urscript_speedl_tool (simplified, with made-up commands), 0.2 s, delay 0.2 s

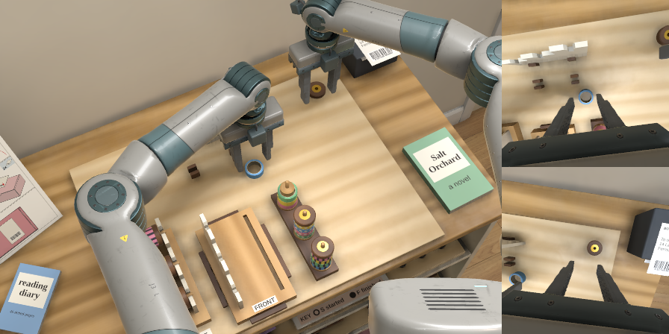R 92 1201 873, 0 100 -2, 91 1 42, 56. L -56 1214 710, 0 100 0, 90 0 43, 54. Base. Camera 1279, -4 87 49, 100 5 0

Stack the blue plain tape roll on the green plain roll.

right: speedl(in_tool([0.035, 0.016, 0.012, 0.00, 0.00, 0.00]), a=5)
right: rq_move(144)
left: speedl(in_tool([0.000, 0.000, 0.000, 0.00, 0.00, 0.00]), a=5)
left: rq_move(147)
set_base([0.000, 0.000, 0.00])
